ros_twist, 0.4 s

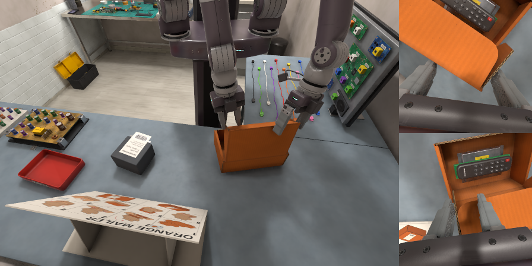R 470 -3 205, 10 19 -98, -13 98 17, 41. L 514 179 219, 17 -18 -97, -40 89 -23, 94. Base. Camera 913 -120 659, -66 2 -75, 4 100 -2

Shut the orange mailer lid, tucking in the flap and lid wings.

right_twist: {linear: {x: -0.038, y: 0.004, z: -0.026}, angular: {x: -0.20, y: 0.00, z: -0.14}}
right_gripper: {position: 0.040}
left_twist: {linear: {x: -0.045, y: -0.008, z: -0.012}, angular: {x: -0.12, y: -0.06, z: -0.08}}
left_gripper: {position: 0.094}
cmd_vel: {linear: {x: 0.000, y: 0.000}, angular: {z: 0.000}}
